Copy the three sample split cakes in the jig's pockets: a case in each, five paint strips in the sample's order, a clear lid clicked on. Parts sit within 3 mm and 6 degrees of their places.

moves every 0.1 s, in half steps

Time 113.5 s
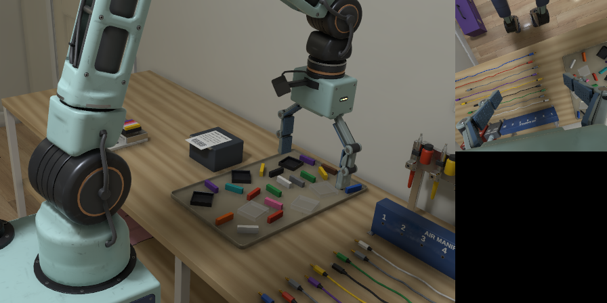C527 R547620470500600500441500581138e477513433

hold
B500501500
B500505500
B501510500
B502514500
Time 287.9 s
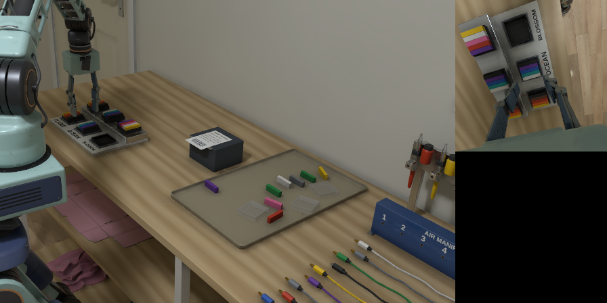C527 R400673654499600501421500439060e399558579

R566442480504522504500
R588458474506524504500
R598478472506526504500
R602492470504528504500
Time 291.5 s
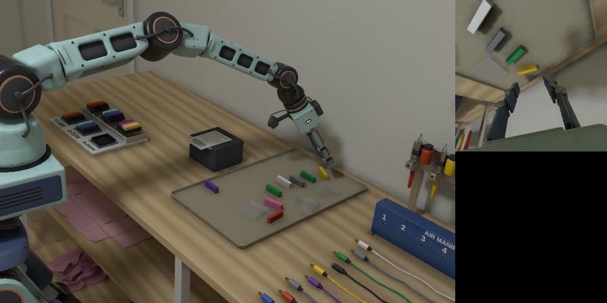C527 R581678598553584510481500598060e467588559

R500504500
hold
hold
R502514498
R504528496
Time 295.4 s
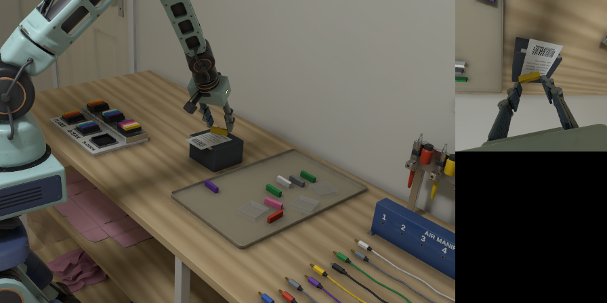C527 R502662610519584551406501533049e460536526

R408502516500464502500
R406502516500464502500
R406500516500464502500
R406500518500464502500
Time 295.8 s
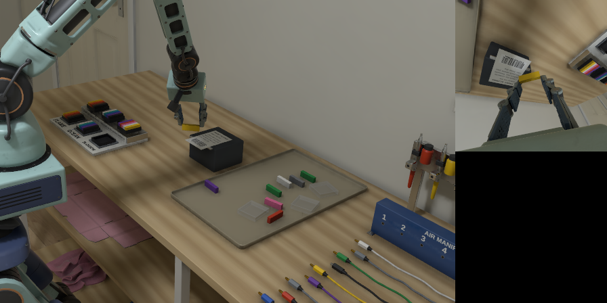C527 R482662614504584554400501506049e461536523

R406502518500464502500
R402502518500464500500
R400500520500464500500
R396498520500464502500
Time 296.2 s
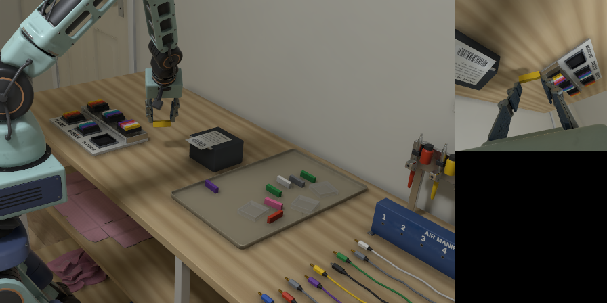C527 R461662618489584553402501479049e461536525

R394500520500464502500
R394502520500464500500
R394506522500466500500
R400522520500468502500
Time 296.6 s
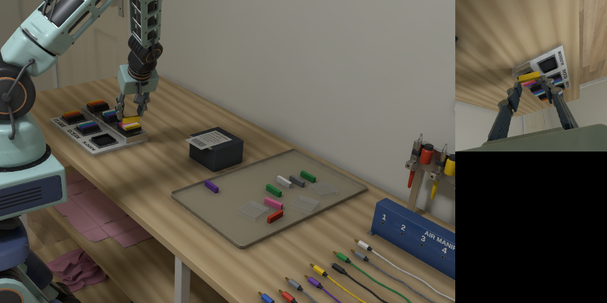C527 R437662623475584548412501453049e458538532

R410540518500470502500
R436552514502476502500
R462554508502482500500
R484542504500490500500
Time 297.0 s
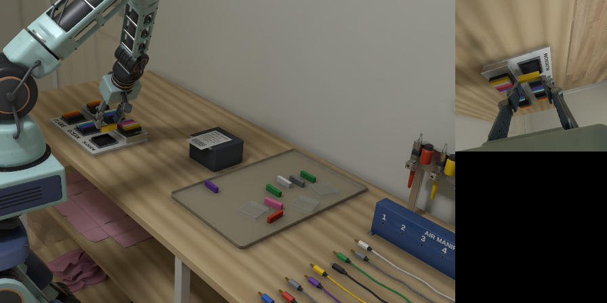C527 R422673626466584543422500437049e461547542

R492528500500494500500
R498514500
R500504500
hold
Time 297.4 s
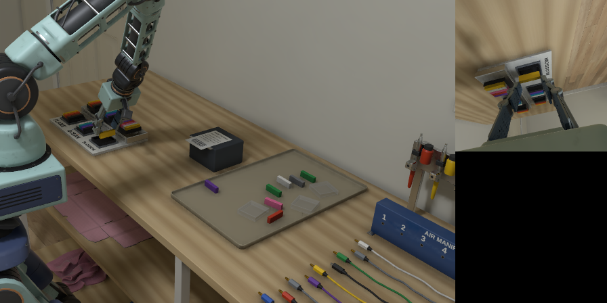C527 R421677627465584542424500435049e462550544

R500500500
hold
hold
R498502500
R496504500
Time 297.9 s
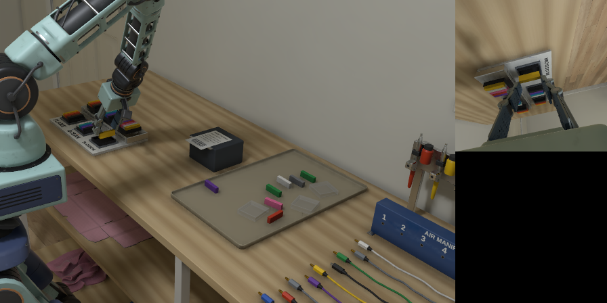C527 R421677627465584542424500435049e462550544

R498510500
R500514500
R500514500
R500514500
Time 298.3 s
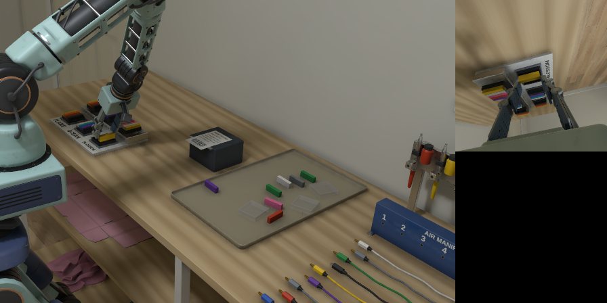C527 R421680627465584542424500435049e463552545

R500514500
R500512500
R500508498
R500506498
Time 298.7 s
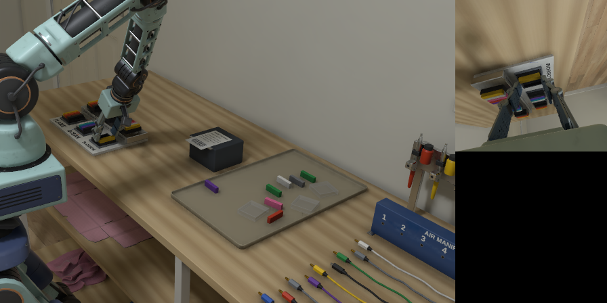C527 R421682626465584542424500435049e464554546

hold
hold
hold
R500500500500500500510
R500500500500500500508
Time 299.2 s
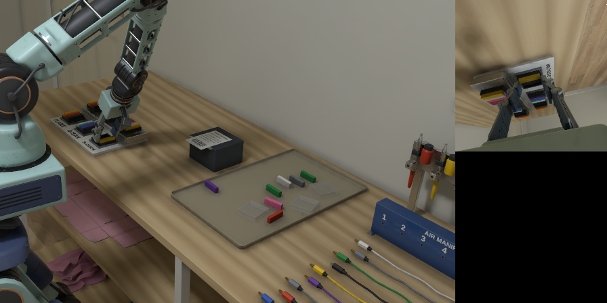C527 R421682626465584542424500435052e464555546

hold
hold
hold
hold
R500488500
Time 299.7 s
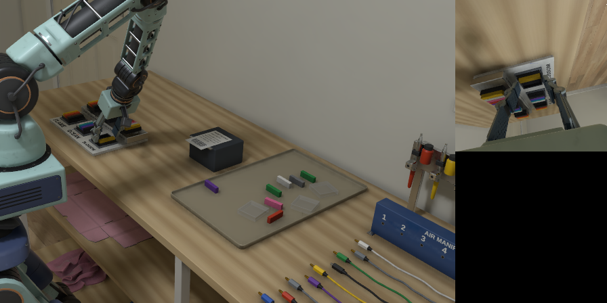C527 R421682626465584542424500435057e464555546

R502476500500500500503
R506458498498504498500
R514444496496510498500
R538440488496518496500e464436468
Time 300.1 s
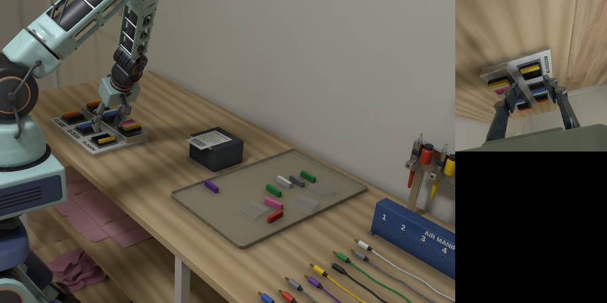C527 R423672626468585542420500439060e460546543

R568450476494524496500e468440460
R590466470492528496500
R598484468492528496500
R602494468490530496500
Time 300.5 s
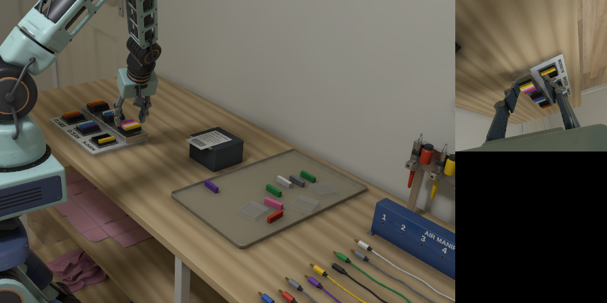C527 R443666619480588543409500458060e455536535

R604498466490534496500
R602500468490534496500
R600500468488534496500
R596498470488534496500
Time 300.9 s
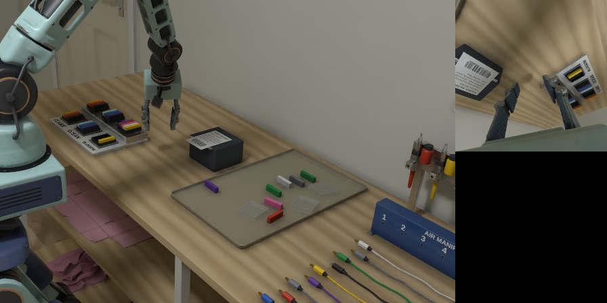C527 R465665611493592539402500483060e452533533

R596498470488534496500
R594500470488534498500
R594500472488534500500
R594500472488534500500
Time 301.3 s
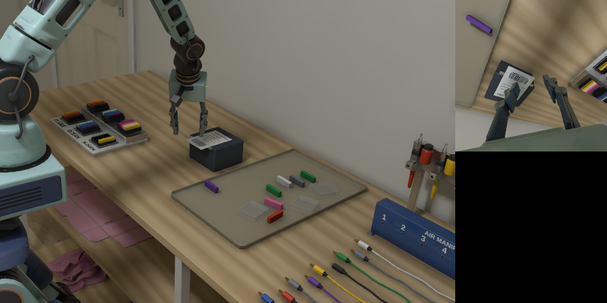C527 R486665605502595531400499509060e450533535

R592500472488534500500
R594500472488534500500
R594500472488534500500
R598500470490534502500
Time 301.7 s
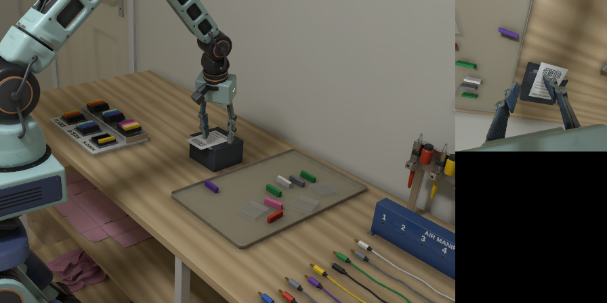C527 R504665599507597523405500531060e452537540

R600500470490534502500
R602500470490534504500
R600500472490532504500
R602502468490532504500
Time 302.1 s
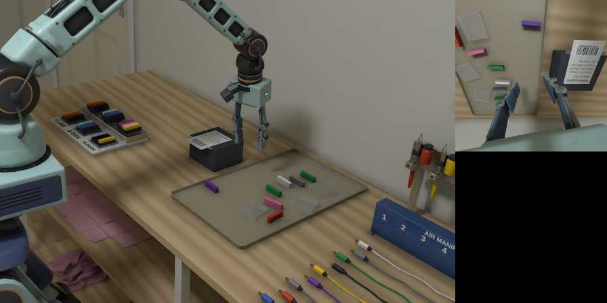C527 R529665591508599512418500557060e459547544

R602506468492532504500
R600520470494530504500
R592536474494526504500
R566550482496522504500
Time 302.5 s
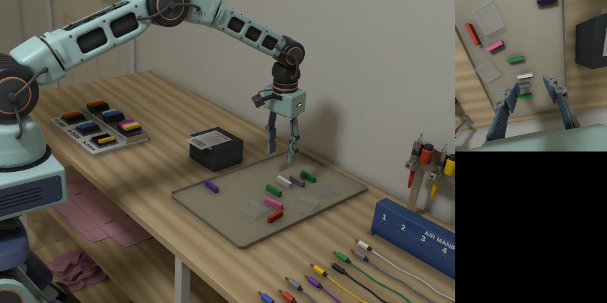C527 R548669585505600505430500572060e471566545

R540552490498516502500
R520540494498510500500
R510528498498506498500
R504514500500504498500
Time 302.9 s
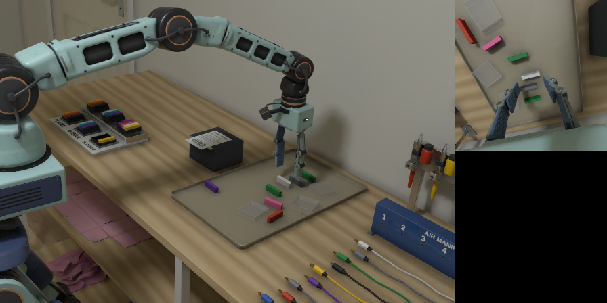C527 R554679583504600502438500578060e476580545

hold
hold
hold
hold
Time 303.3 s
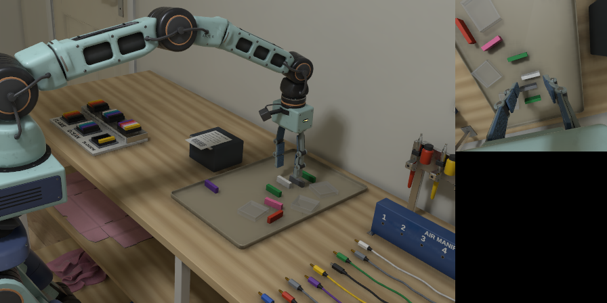C527 R554679583504600503438500578060e476580545

R500512502
R500526502
R500530502
R500522502
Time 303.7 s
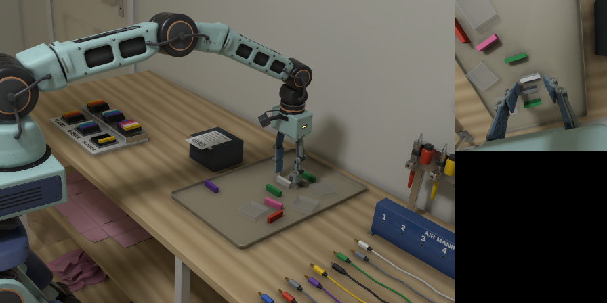C527 R554684584504600503438500578060e477583546

R500514500
R500510500
R500506500
R500502500
